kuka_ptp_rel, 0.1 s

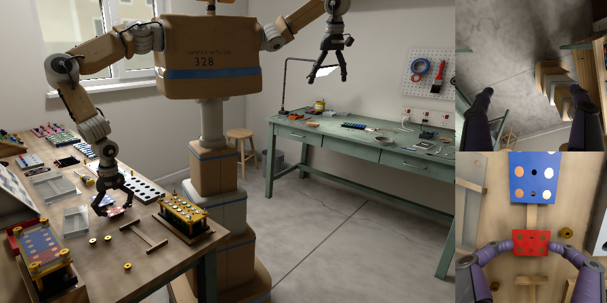R joints 50 65 -106 92 -36 -18 1, 226 -450 815, 0 0 -100, -33 94 0, 53, tips 0 -35 134, 0 34 134. L joints 134 39 -116 108 -84 33 -118, 362 303 1242, 0 0 -100, 0 -100 0, 126, tips 0 75 146, 0 -74 147. Torso joints 667. Base. Camera 1157 -441 1371, -85 38 -36, 41 91 0

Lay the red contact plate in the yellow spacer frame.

R: PTP_REL {A1 0.64, A2 0.88, A3 0.29, A4 1.40, A5 -0.98, A6 -0.34, A7 0.37}
R: GRIP(35.0)
